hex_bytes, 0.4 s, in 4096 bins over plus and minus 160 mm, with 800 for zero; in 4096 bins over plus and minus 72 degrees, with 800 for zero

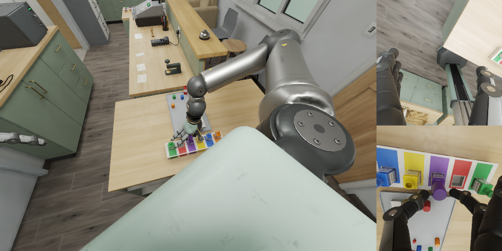R 15 603 319, -7 100 -5, -89 -9 -45, 34, tips 0 -27 145, 23 96 135, 0 25 146, -23 97 134. L -481 325 108, 0 100 0, 79 0 62, 126, tips 0 76 145, 23 -74 147, 0 -74 147, -23 -74 147. Base. Head -38 57. Camera 1578, 0 84 54, 100 0 0

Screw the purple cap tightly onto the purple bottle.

7FC7FC7FE80387B29EBA180080080080082F7DA8008008008008187E28047FE802800800800000800800800800800800800800800800800800800800800800800
